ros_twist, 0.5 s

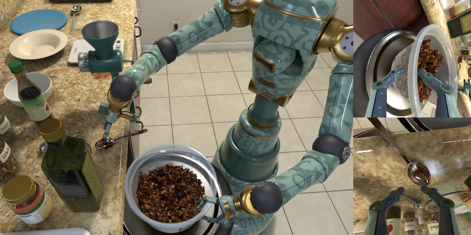R 539 -275 960, 35 -25 -90, 71 70 8, 24, tips 0 -17 97, 0 17 97. L 528 81 908, 45 -63 -63, -11 -74 67, 18, tips 0 14 96, 0 -15 97. Camera 793 210 1573, -52 -43 -73, -65 76 1

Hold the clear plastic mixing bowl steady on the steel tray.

right_twist: {linear: {x: -0.168, y: 0.123, z: 0.043}, angular: {x: 0.69, y: -0.31, z: 0.34}}
right_gripper: {position: 0.023}
right_thumb: {thumb_x: 0.000, thumb_y: 0.000, thumb_z: 0.000}
right_index: {index_x: 0.000, index_y: 0.000, index_z: 0.000}
left_twist: {linear: {x: 0.000, y: 0.000, z: 0.000}, angular: {x: 0.00, y: 0.00, z: 0.00}}
left_gripper: {position: 0.000}
left_thumb: {thumb_x: 0.000, thumb_y: -0.016, thumb_z: 0.000}
left_index: {index_x: 0.000, index_y: 0.014, index_z: 0.000}
